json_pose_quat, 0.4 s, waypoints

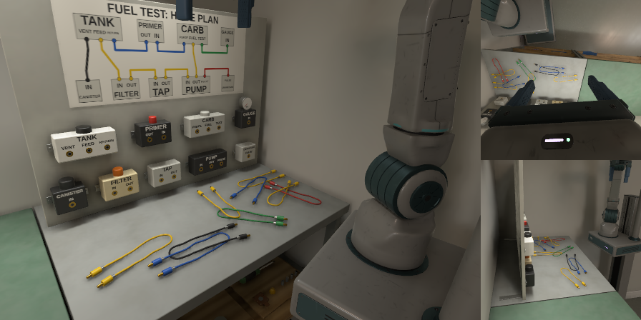R 302 292 549, 0 0 -100, 0 100 0, 108. Camera 2 610 509, 57 -73 -37, -78 -63 4
{"arm": {"position": [0.302, 0.292, 0.549], "rotation": [0.000, 0.000, 1.000, 0.000], "gripper": 0.108}}

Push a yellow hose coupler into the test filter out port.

{"arm": {"position": [0.350, 0.248, 0.484], "rotation": [0.029, 0.016, 0.999, 0.000], "gripper": 0.093}}
